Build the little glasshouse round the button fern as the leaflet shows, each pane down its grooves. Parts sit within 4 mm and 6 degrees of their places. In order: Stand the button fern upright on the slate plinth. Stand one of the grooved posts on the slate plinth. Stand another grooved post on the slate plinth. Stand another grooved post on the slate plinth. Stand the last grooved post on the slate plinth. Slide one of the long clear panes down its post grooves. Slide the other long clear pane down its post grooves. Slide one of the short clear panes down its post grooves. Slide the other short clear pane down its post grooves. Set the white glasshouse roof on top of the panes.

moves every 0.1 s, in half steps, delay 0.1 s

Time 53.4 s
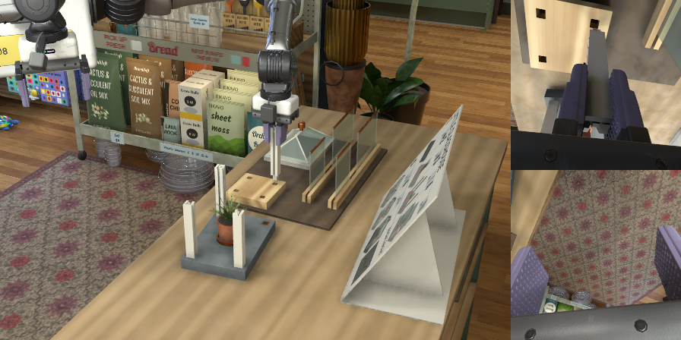C528 R410618533500600500404500471094e329583537 L509674608500600500590500457018e510602685

L485488398500492500500
L482500375500490500500e515566387
L482502371500488500500
L484506381500490500500
L485514404500492500500
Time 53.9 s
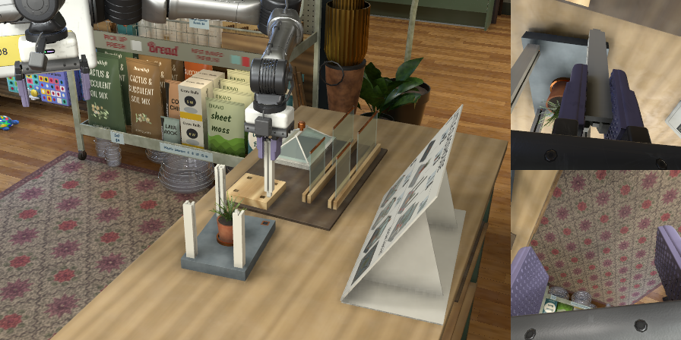C528 R410618533500600500404500471094e329583537 L504673575499600501594501465018e512617658

L489528439
L496538469499498498500
L499528492
L500510500
hold
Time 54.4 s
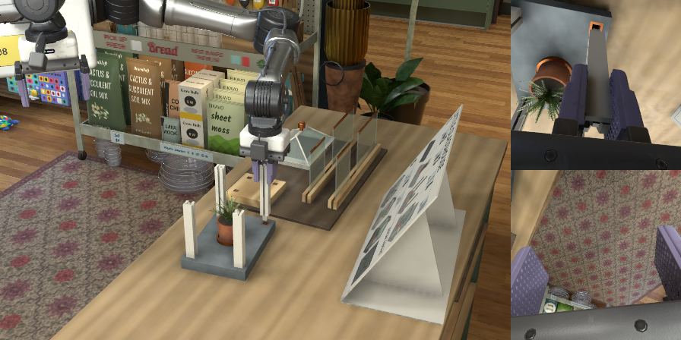C528 R410618533500600500404500471094e329583537 L503679568500600500594500467018e511622649

hold
L500508500
L500516500499498503500
L498522501
L501522502500500500500
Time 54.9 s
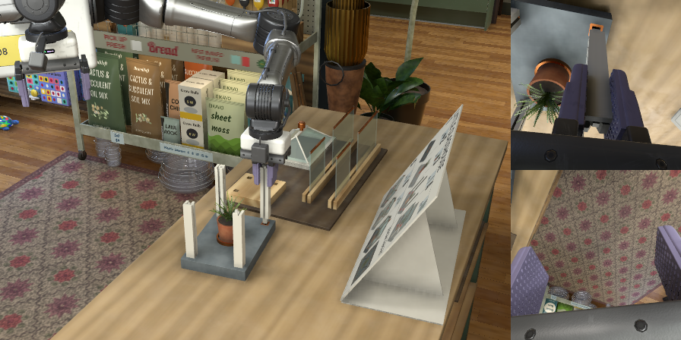C528 R410618533500600500404500471094e329583537 L503682569499600500595501468018e510623649

L500520500
L500518500
L500512500
hold
hold
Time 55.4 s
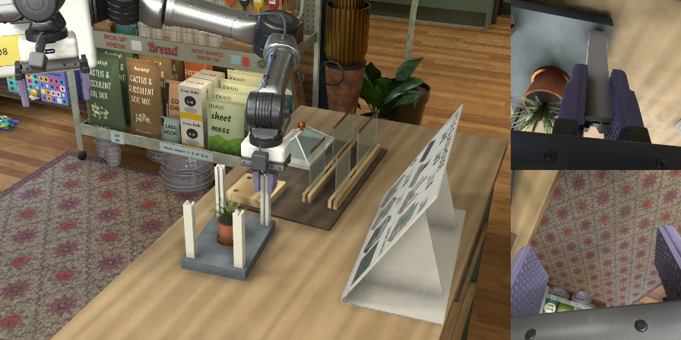C528 R410618533500600500404500471094e329583537 L503685569499600500595501467018e510625649

L500504500500500500520
hold
hold
hold
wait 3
L500498500
